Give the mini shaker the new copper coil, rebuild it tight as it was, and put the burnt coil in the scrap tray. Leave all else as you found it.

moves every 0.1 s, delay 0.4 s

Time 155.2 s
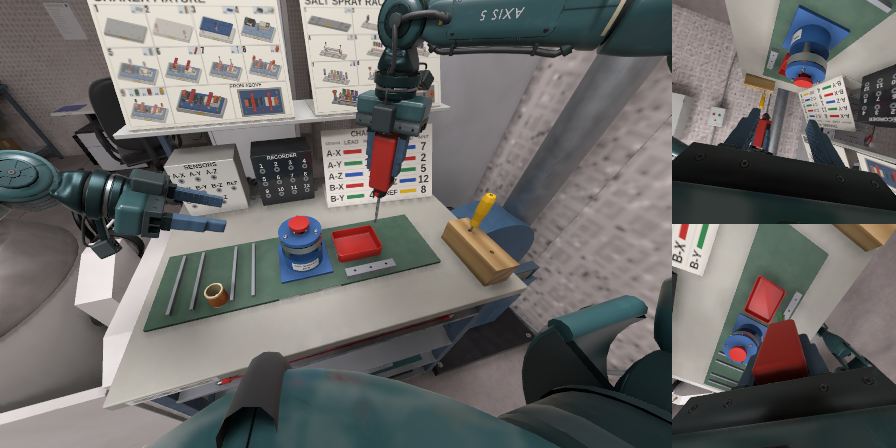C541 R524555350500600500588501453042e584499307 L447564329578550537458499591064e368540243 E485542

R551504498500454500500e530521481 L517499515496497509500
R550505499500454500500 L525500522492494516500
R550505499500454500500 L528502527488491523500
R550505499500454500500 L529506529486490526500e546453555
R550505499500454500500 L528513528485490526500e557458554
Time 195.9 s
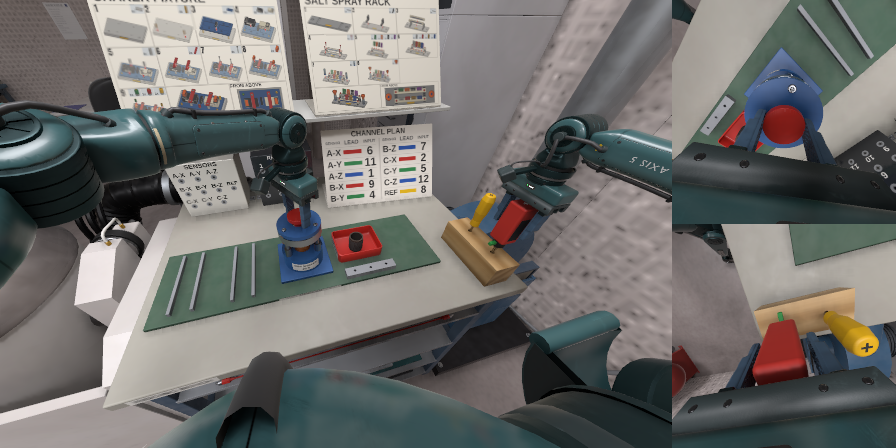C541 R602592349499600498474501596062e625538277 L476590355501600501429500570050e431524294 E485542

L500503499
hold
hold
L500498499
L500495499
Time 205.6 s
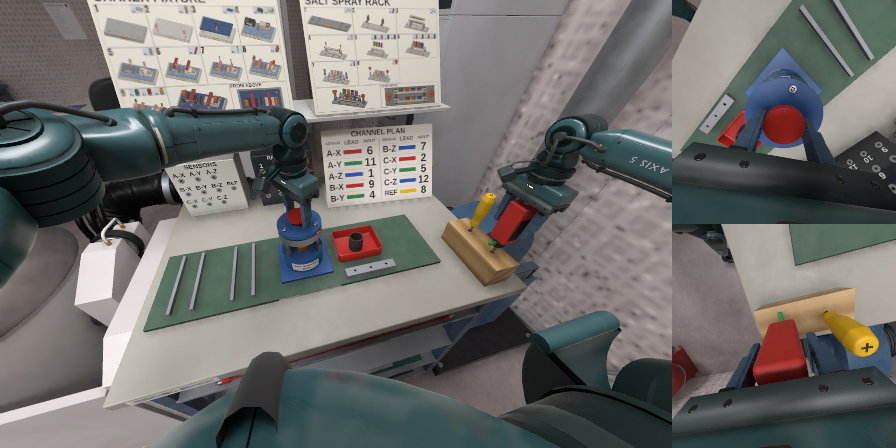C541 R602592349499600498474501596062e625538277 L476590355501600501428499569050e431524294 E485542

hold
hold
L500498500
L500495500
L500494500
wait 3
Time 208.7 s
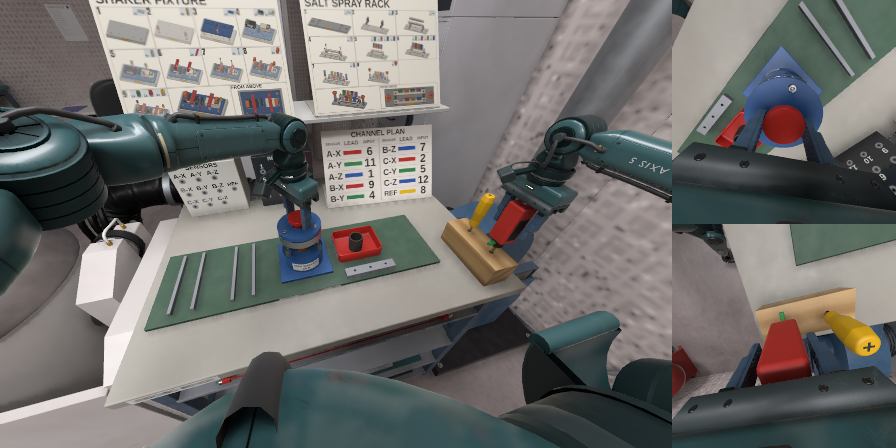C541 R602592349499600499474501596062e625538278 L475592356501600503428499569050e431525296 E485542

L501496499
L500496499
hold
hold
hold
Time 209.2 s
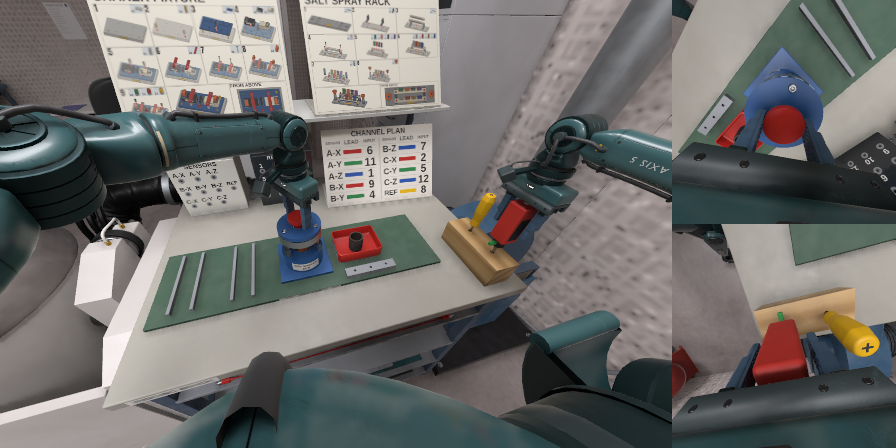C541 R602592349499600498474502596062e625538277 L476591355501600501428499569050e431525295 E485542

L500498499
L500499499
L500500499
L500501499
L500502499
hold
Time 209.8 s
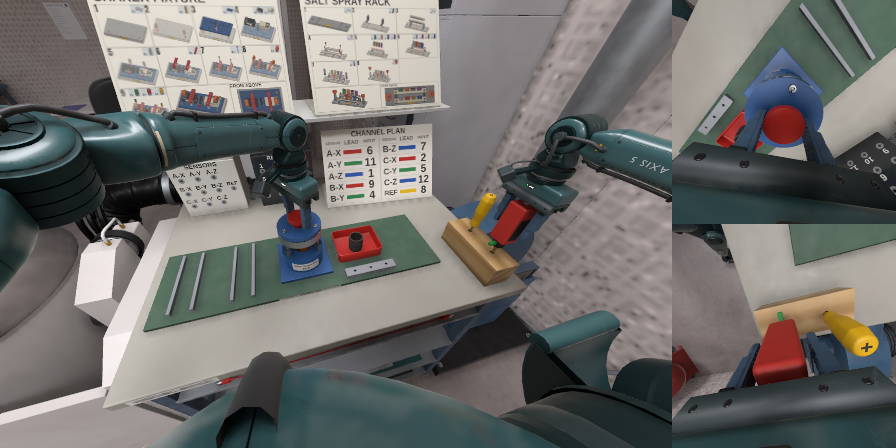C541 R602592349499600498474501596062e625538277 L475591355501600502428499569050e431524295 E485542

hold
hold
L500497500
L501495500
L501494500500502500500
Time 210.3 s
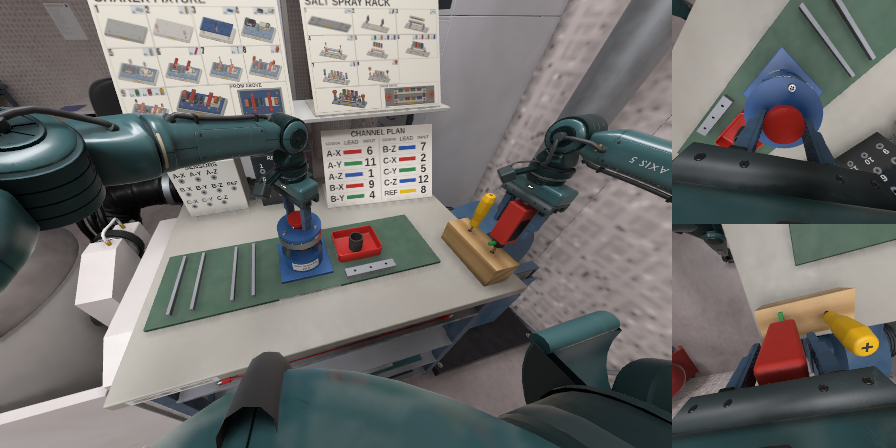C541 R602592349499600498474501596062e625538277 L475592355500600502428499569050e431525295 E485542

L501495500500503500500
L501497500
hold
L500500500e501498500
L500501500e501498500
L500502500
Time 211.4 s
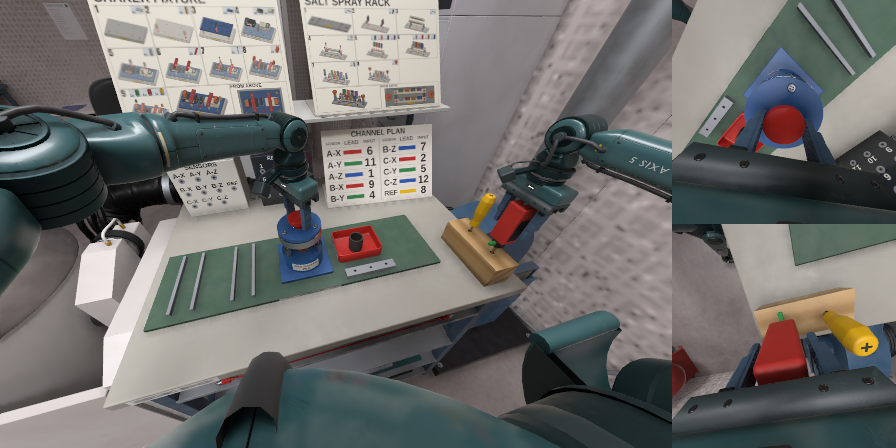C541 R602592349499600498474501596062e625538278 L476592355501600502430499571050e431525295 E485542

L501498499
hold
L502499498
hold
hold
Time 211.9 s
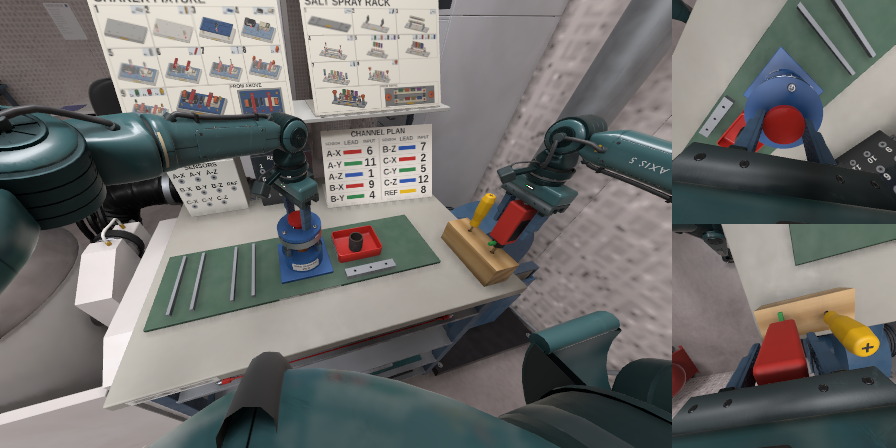C541 R602592349499600498474502596062e625538277 L476592355501600502430499571050e431524295 E485542

L502499499
L501499499
L501500499
L500500500
L500500500
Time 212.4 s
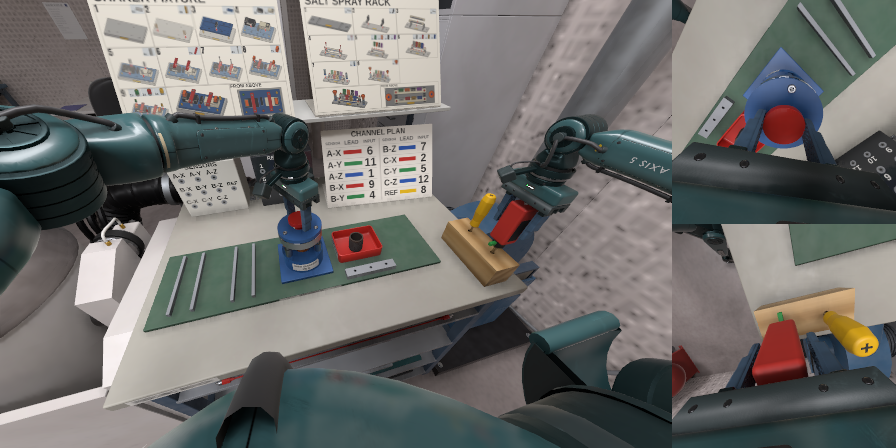C541 R602592349499600498474501596062e625538277 L476592354500600502430499571050e431525295 E485542

hold
hold
L500497500
hold
hold
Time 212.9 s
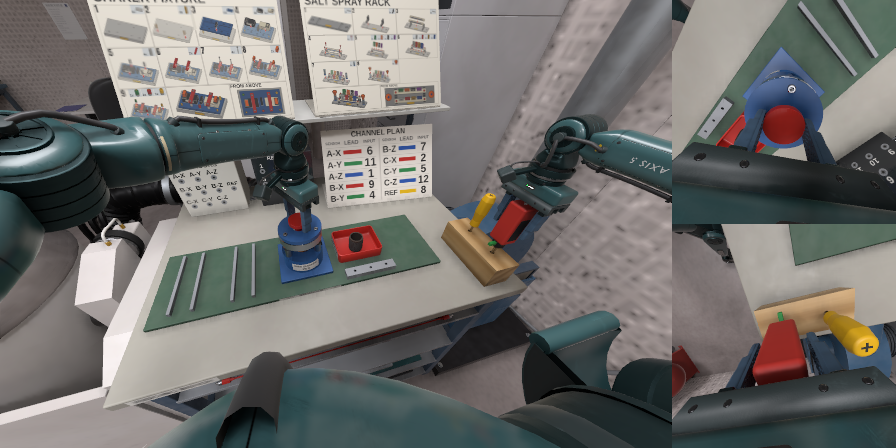C541 R602592349499600498474501596062e625538277 L476594355500600501430499571050e431526295 E485542

L500499500
L500500500
L500501500
L500502500
L500502500
L500501500
L500501500
L500501500
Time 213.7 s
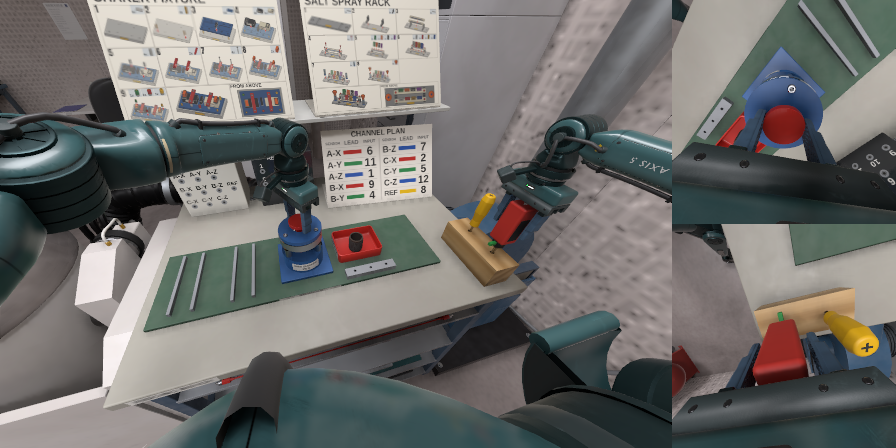C541 R602592349499600498474501596062e625538277 L475595355501600501430499571050e431526295 E485542

hold
hold
hold
R500500500500500500460 L500500500500500500514
R500500500500500500460
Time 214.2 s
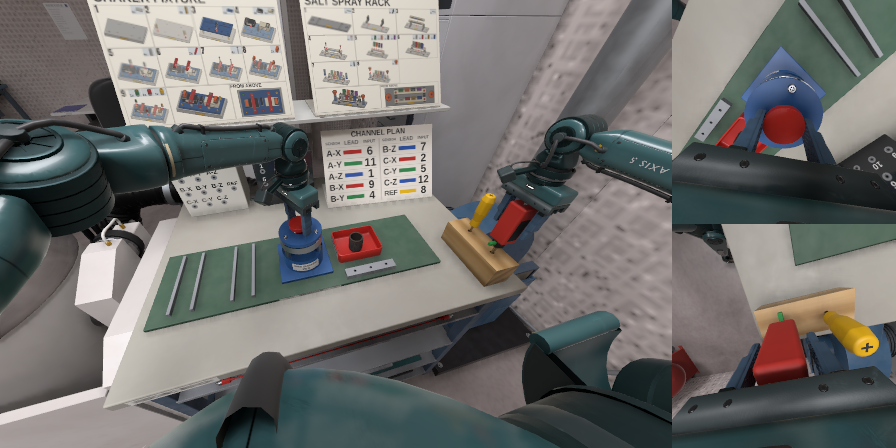C541 R602592349499600498474501596062e625538277 L475597355501600501430499571050e431527295 E485542

R500500500500500500460
R500500500500500500460
R500500499500500500460
R500500499500500500490
R500500500500500500490
R500500500500500500490
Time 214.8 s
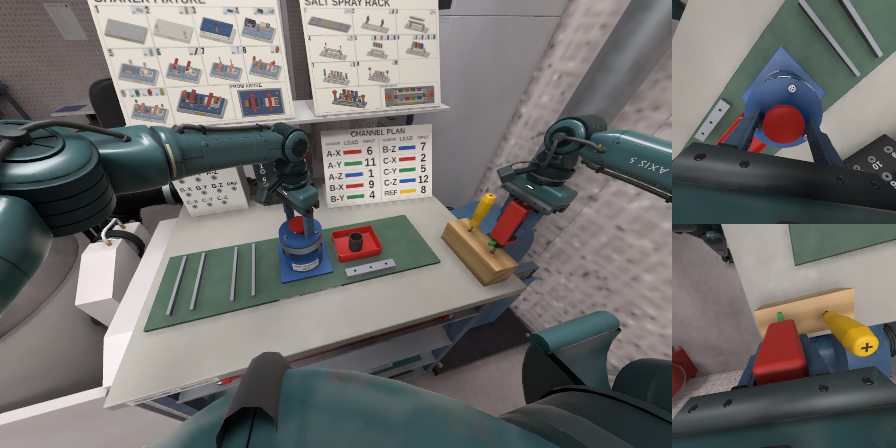C541 R602592349499600498474501596042e625538277 L475597355501600501430499571064e431527295 E485542

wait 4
R500487500 L500490500
R500473500 L499478499e497487496
R500461500 L495468495502501498500e488478493
R500456501 L491466490504502496500e474475488
R497458501 L486473485509504489500e451479481
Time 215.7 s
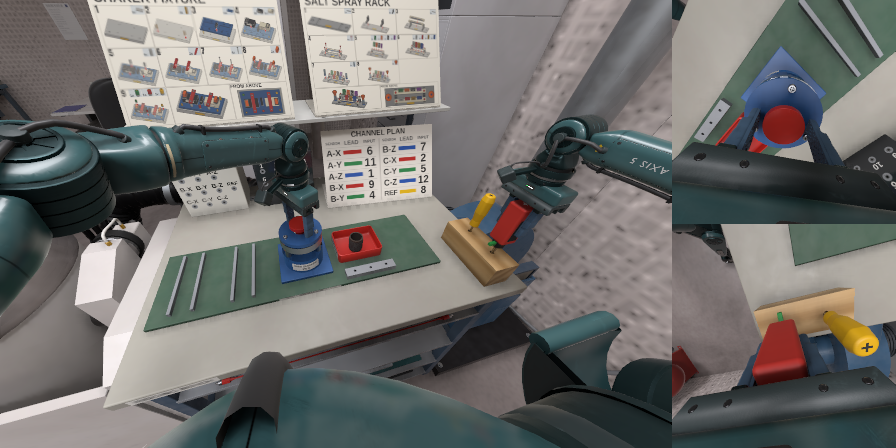C541 R602591349499600499474501596042e625538277 L475597355500600501430500571064e431527295 E485542

R493462501 L483481482514508483500
R482468500e494484509 L481483478518510477500
R467475500 L482480475520512471500
R455483499500499500500 L482478473520514468500
R449491499500498500500 L482477472520514466500
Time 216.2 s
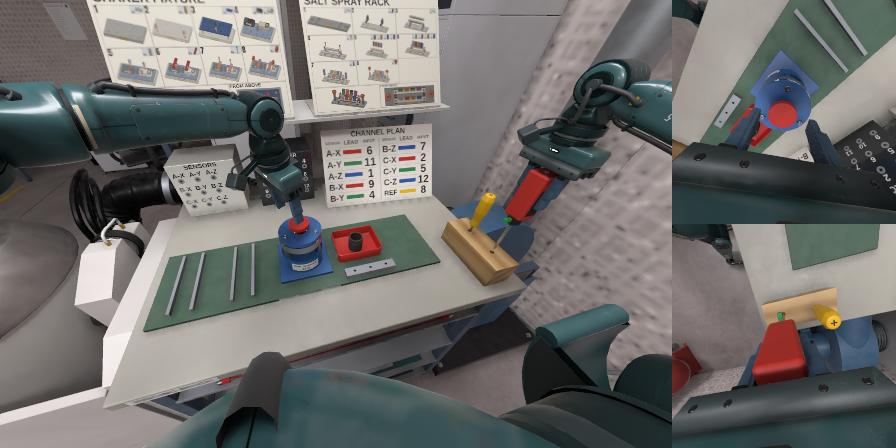C541 R602571349499600499474501597042e624535279 L471581350512599512433499574064e419517290 E485542

R447494500500498500500 L484479476517512469500e455546447
R447494499500498500500 L487483482512509476500e474535461
R447494499500498500500 L492490490507506485500
R447495500500498500500 L497497496503503493500
R447494500501497501500e476481522
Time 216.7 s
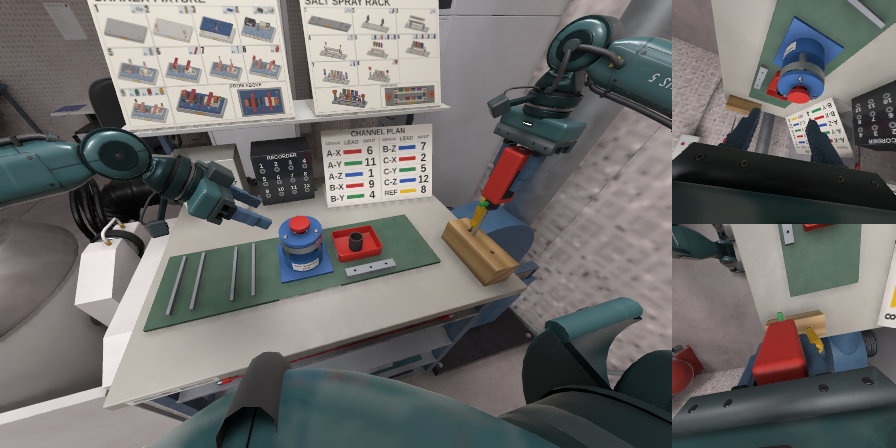C541 R577561349500600499472501596042e618525288 L460568335569563536454500589064e375534257 E485542

R447495499501497501500e473480521
R447494499501498500500 L500500500
R448494500500498500500
R447494500500498500500
R447494500500498500500
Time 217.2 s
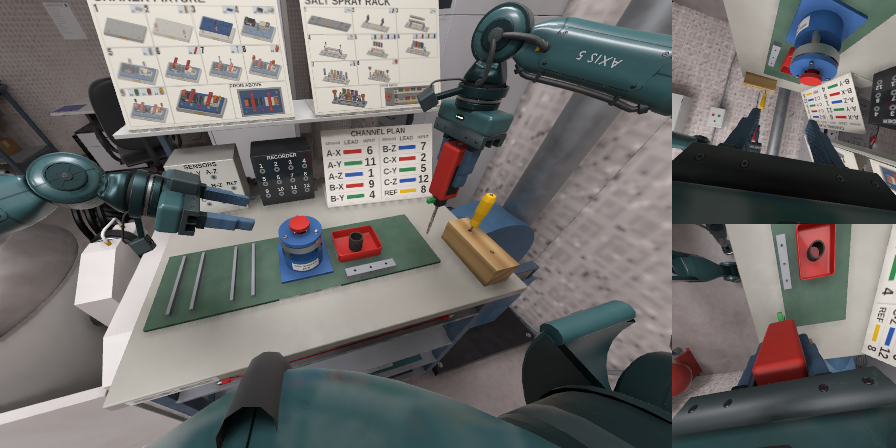C541 R551558348500600499468501595042e608518298 L458566332579550536458499591064e371540251 E485542

R447494499501497501500e461486516
R448494499e459487514
R448494500501498500500e456489512
R448494500500497500500e454492511
R447494499500498500500e453494508
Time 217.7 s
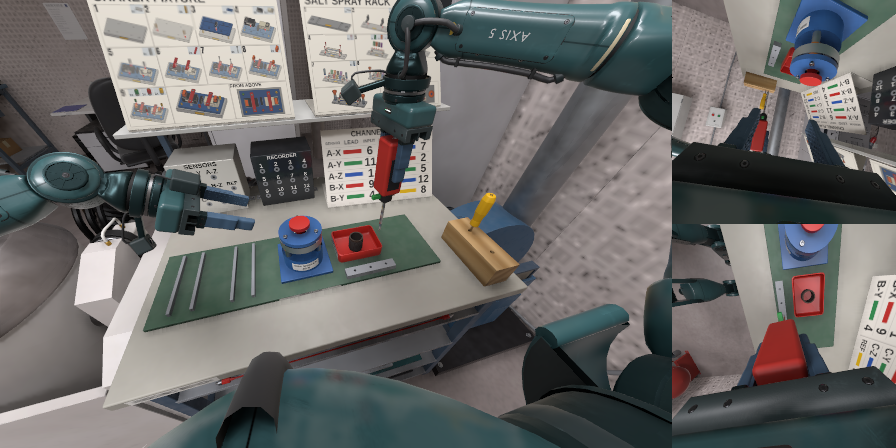C541 R521556348500600499464501593042e589509310 L458565333578550536458499591064e371540251 E485542

R448494499501498500500e452496505
R448494499e450498502
R448494499501498500500e449501500
R454495500e454502497
R465496500e464502495
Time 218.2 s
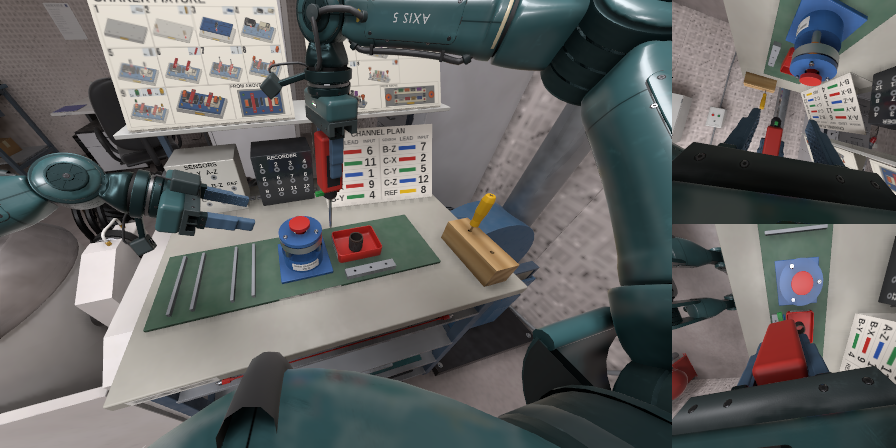C541 R489553347500600499460501591042e558503317 L458566333578550536458499591064e371540251 E485542

R479497500500500501500
hold
hold
hold
hold
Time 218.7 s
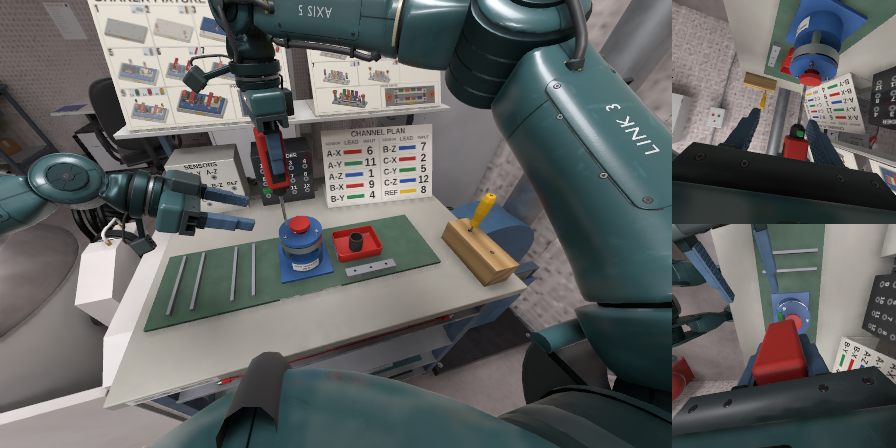C541 R468551347501600500458500591042e538504316 L458566333578550536458500591064e371540252 E485542

R500499500
R500499500
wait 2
L506497505
L512493510
L513493510
L511496507
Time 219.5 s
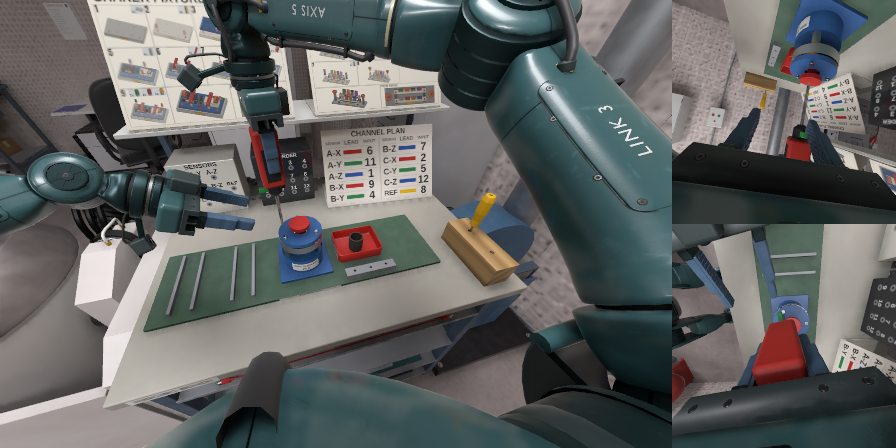C541 R467551347500600500458500591042e536505316 L458566333579550536458500591064e371540251 E485542

L509498505
L508499503
L505500502
L500500500
L491500495
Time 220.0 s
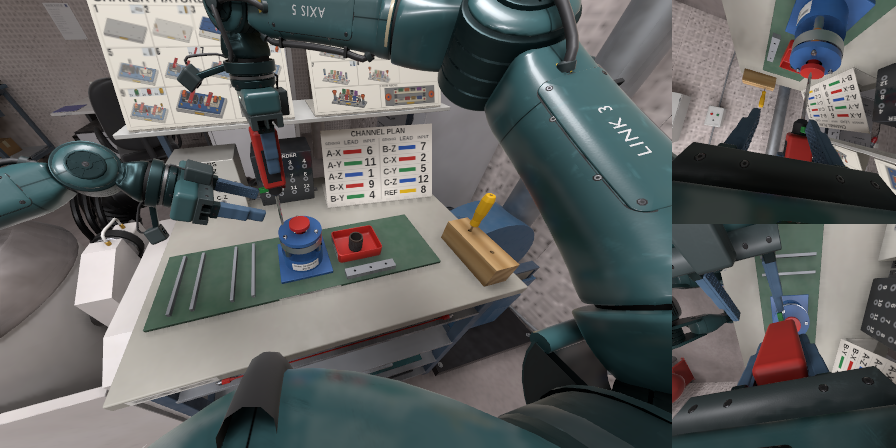C541 R468551347500600500458500591042e536504316 L463563337579550536458500591064e375538258 E485542

L481500491
L472500487
L465500484e485504469
L463499483e486502467
L465500483e490502471
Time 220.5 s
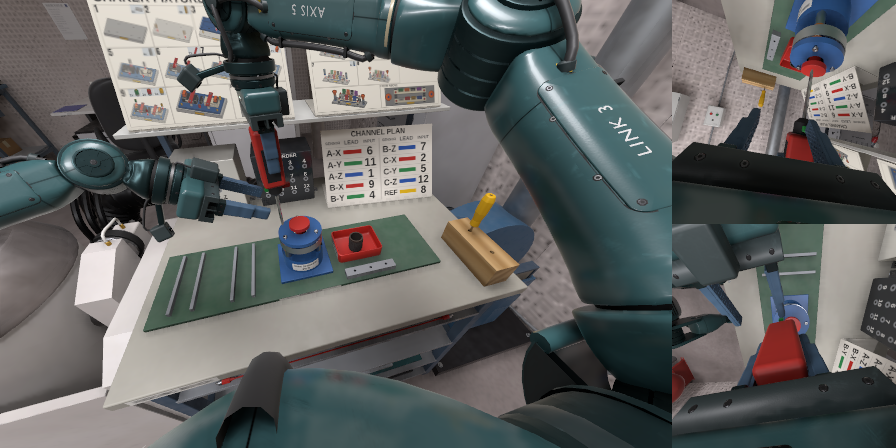C541 R467551347500600500458500591042e536504316 L463563337578550536458500591064e374538257 E485542

L473500487e493502477
L482499492
L491500496
hold
hold
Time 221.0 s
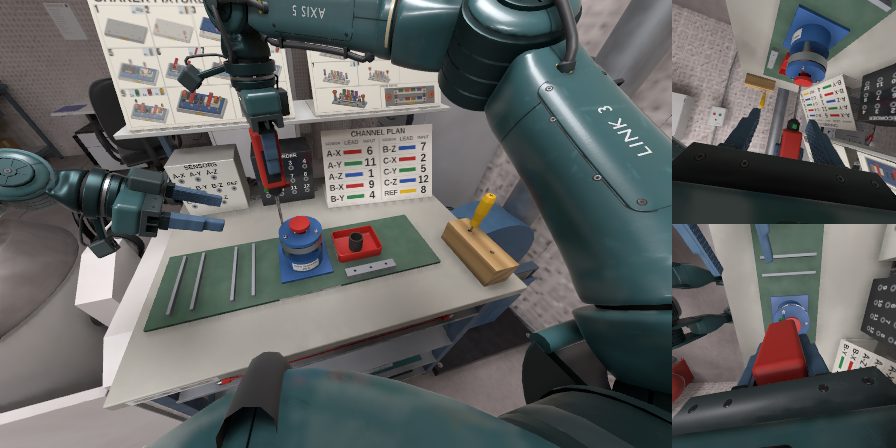C541 R467551347500600500458500591042e536505316 L445563328578550537458499591064e368540242 E485542

hold
R500509499
R500518499
R501518500 L500500500
R501513500
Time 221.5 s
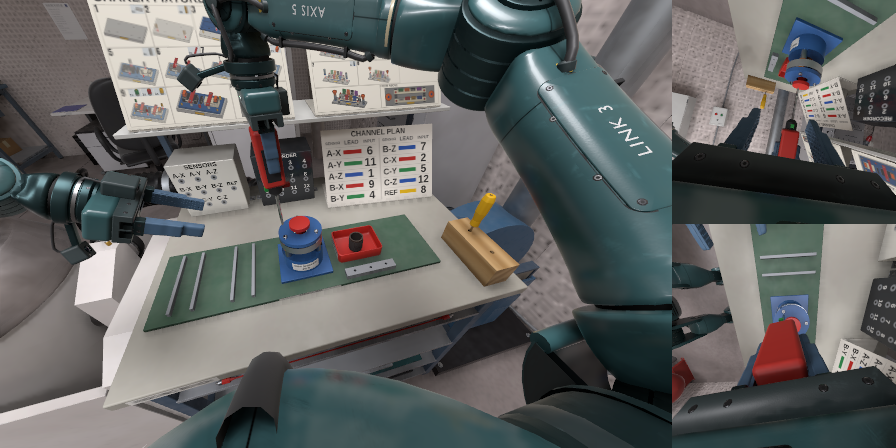C541 R467551347500600500458500591042e536505316 L440563326578550536458499591064e367541238 E485542

R500509499
R500506499
R500506500
R500506500
R500507500
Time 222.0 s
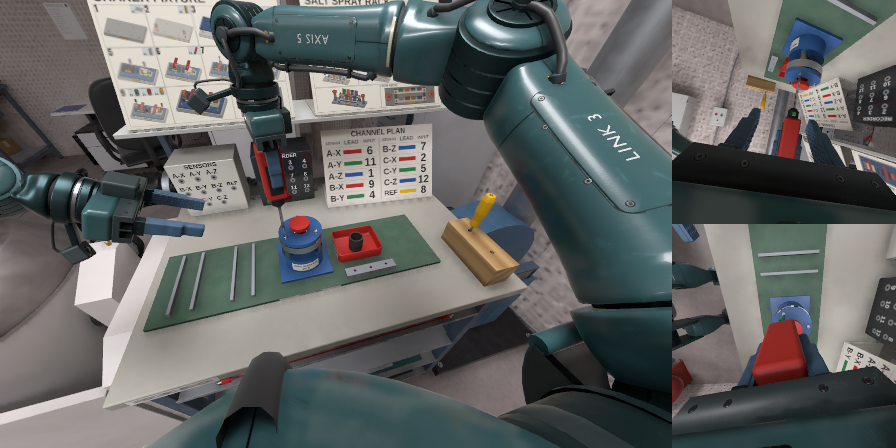C541 R467559347500600500458500591042e538508318 L440563326578550536458499591064e367541238 E485542

R500508500
hold
hold
R500508501
hold
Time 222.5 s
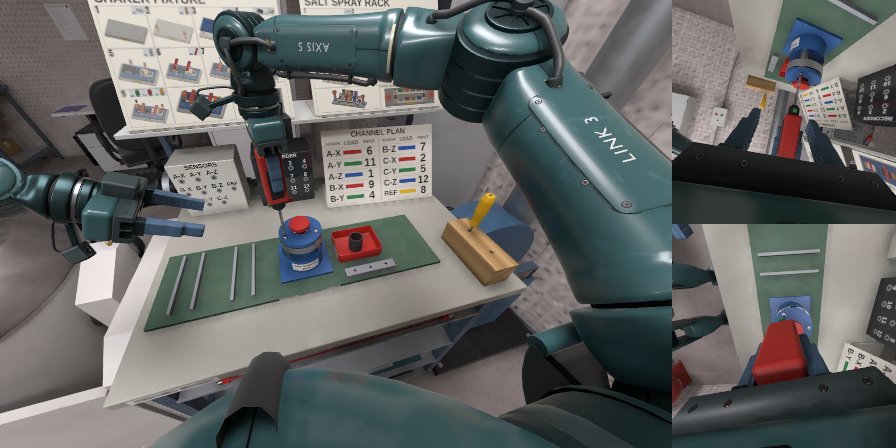C541 R467561347500600500458499591042e538508319 L440563326578550536458499591064e366541238 E485542

hold
hold
R499509500
hold
R500509501
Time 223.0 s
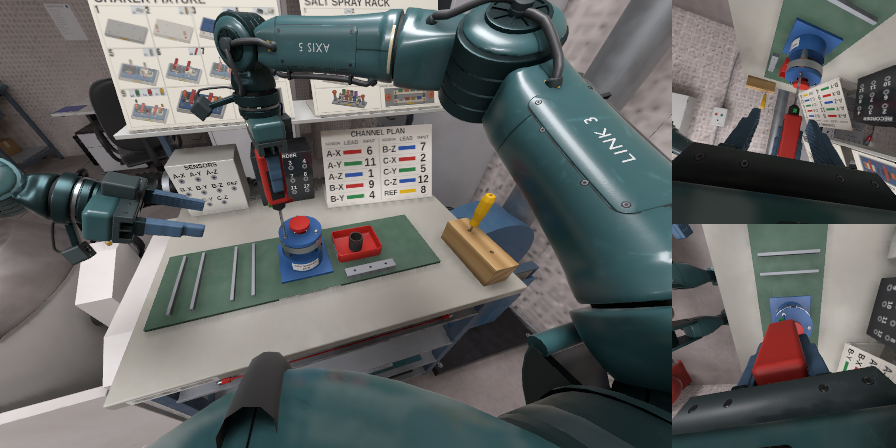C541 R467561347500600500458500591042e538508319 L440563326578550536458499591064e366541238 E485542

R500509501
hold
hold
R500509500
hold
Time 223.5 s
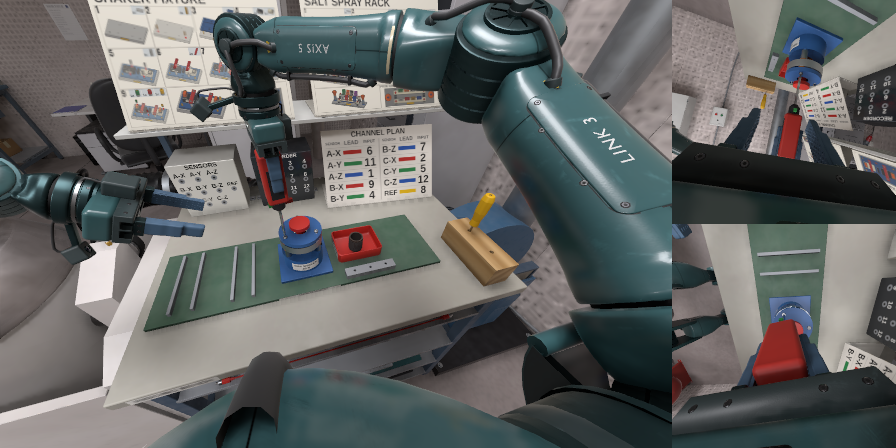C541 R467561347500600500458500591042e538508319 L440563326578550536458499591064e366541238 E485542

R499509501
hold
R500509501
R500509500
hold
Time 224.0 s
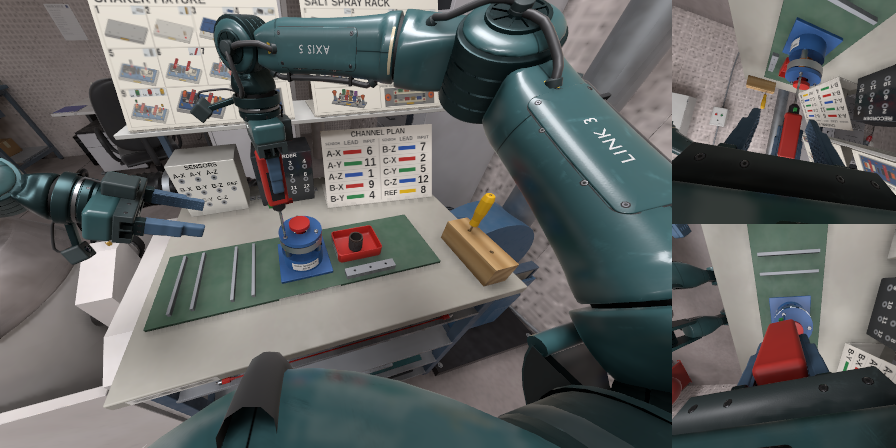C541 R467561347500600500458499591042e538508319 L440563326578550536458499591064e366541238 E485542

hold
R500508501
hold
hold
hold
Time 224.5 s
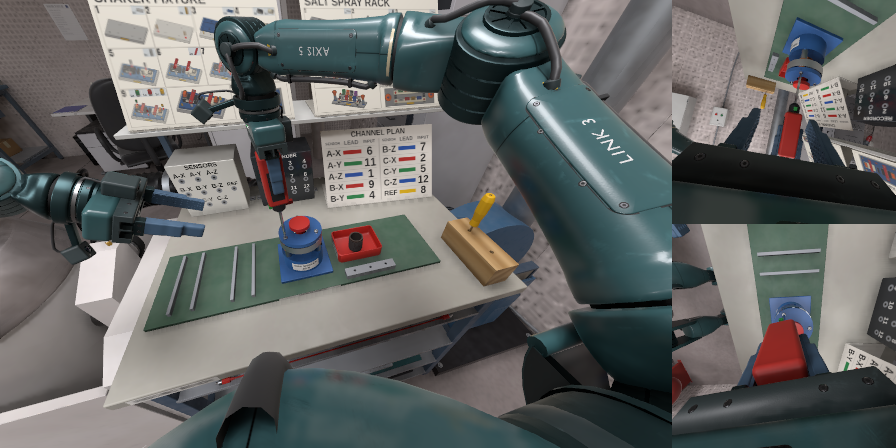C541 R467562347500600500458500591042e538509319 L440563326578550536458499591064e366541238 E485542

hold
R500509501
hold
hold
hold
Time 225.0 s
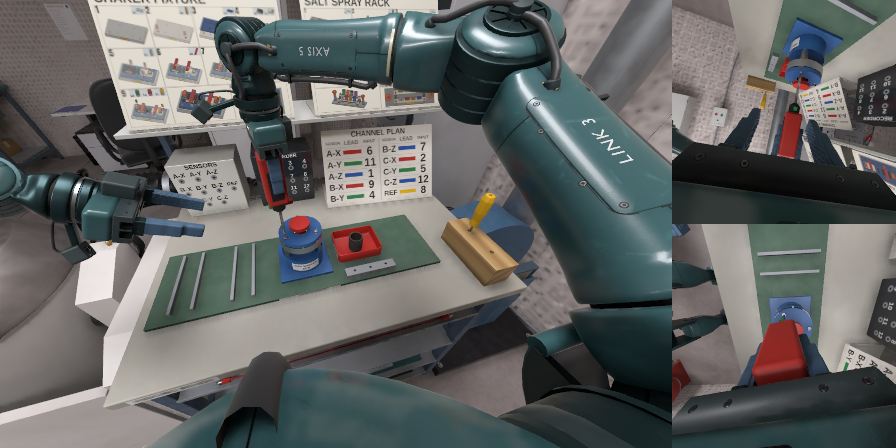C541 R467562347500600500457499590042e538509319 L440563326578550536458499591064e366541238 E485542

R500498501
R500488501
R500479500
R500471502
R498467510
